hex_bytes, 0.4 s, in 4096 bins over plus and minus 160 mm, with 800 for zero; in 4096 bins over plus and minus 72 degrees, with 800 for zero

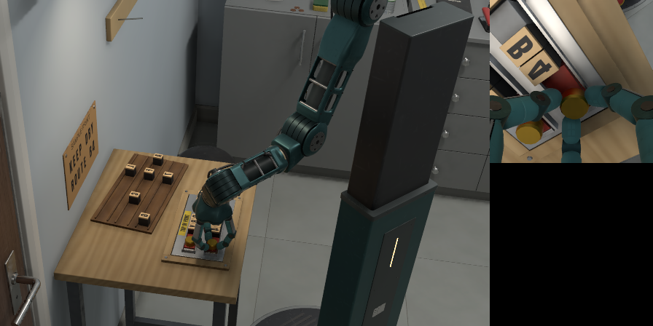R -3 1203 1326, 0 100 0, 30 0 -95, 23, tips 0 -19 151, 20 12 152, -15 9 151. Base. Camera 1239, 4 58 81, 100 -7 0

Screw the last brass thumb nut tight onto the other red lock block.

8077FE7F68048012D6D2C8007FD80C831811811809806814800800800
